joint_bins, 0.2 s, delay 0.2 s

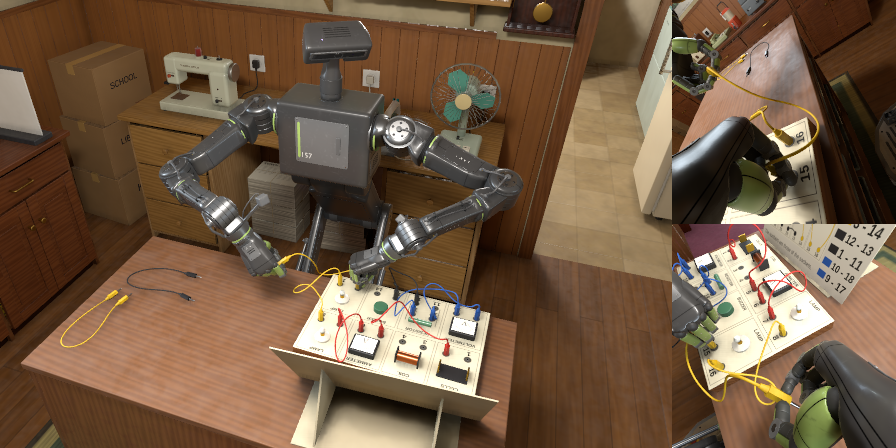R joints 69 27 -69 89 96 -73 29, 431 11 909, -62 24 -75, 67 66 -35, 1, tips 18 34 106, 19 56 108, 6 45 63, -10 43 56, -22 41 51. L joints 46 74 -65 122 98 -47 -42, 346 204 832, 2 -8 -100, -24 97 -8, 0, tips 5 -45 120, 20 -41 119, 7 -45 62, -10 -43 56, -22 -42 51. Torso joints 378. Base. Camera 1437 486 1827, -78 -25 -58, -32 95 1

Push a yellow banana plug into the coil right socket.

128 128 128 128 128 128 128 0 128 128 128 128 128 128 128 128 128 128 128 128 128 128 128 129 129 129 129 129 127 129 0 128 128 128 128 127 129 128 128 128 128 128 128 128 128 128 128 128 128 128
